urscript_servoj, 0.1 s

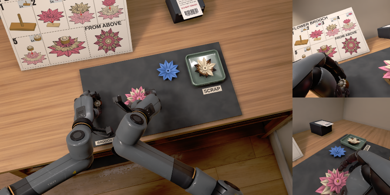R joints 18 13 -50 103 -21 -98 128, 546 -53 68, 44 26 -86, 40 -91 -7, 35, tips 17 11 123, 27 81 125, 6 44 67, -13 41 60. L joints 23 51 -63 111 -18 -53 110, 558 98 44, 35 -30 -89, -93 -23 -29, 19, tips 16 -28 123, 25 -64 125, 6 -63 124, -13 -41 61. Torso joints 688. Camera 128 -9 1280, 33 -5 -94, -12 -99 1
servoj([0.3176, 0.2354, -0.8665, 1.7966, -0.3617, -1.7142, 2.2265]) # right
rq_move(162) # right
set_thumb([0.017, 0.011, 0.123]) # right
set_index([0.027, 0.081, 0.125]) # right
set_middle([0.006, 0.044, 0.067]) # right
set_ring([-0.013, 0.041, 0.060]) # right
servoj([0.4000, 0.8936, -1.1067, 1.9437, -0.3055, -0.9300, 1.9122]) # left
rq_move(205) # left
set_thumb([0.016, -0.028, 0.123]) # left
set_index([0.025, -0.064, 0.125]) # left
set_middle([0.006, -0.063, 0.124]) # left
set_ring([-0.013, -0.041, 0.061]) # left
set_torso([0.688])

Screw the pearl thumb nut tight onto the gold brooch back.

servoj([0.3382, 0.2441, -0.8579, 1.8383, -0.3426, -1.7584, 2.2086]) # right
rq_move(155) # right
set_thumb([0.017, 0.009, 0.123]) # right
set_index([0.027, 0.084, 0.125]) # right
set_middle([0.006, 0.044, 0.070]) # right
set_ring([-0.013, 0.041, 0.062]) # right
servoj([0.4000, 0.8945, -1.1065, 1.9455, -0.3052, -0.9311, 1.9118]) # left
rq_move(246) # left
set_thumb([0.017, -0.032, 0.123]) # left
set_index([0.025, -0.062, 0.124]) # left
set_middle([0.006, -0.062, 0.124]) # left
set_ring([-0.013, -0.041, 0.060]) # left
